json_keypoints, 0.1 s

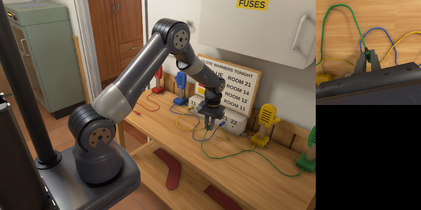R 591 -53 65, 0 -1 -100, -29 96 -1, 13. Base. Camera -135 -523 699, 56 64 -52, 75 -66 -1
{"arm": {"points": [591.2, -51.9, 185.0, 595.9, -68.6, 65.1, 586.0, -36.7, 64.9]}, "base": [0.0, 0.0, 0.000]}

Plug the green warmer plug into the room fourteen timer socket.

{"arm": {"points": [626.8, -11.5, 178.2, 627.4, -21.5, 58.2, 625.8, -1.2, 58.3]}, "base": [0.2, 0.0, 0.000]}
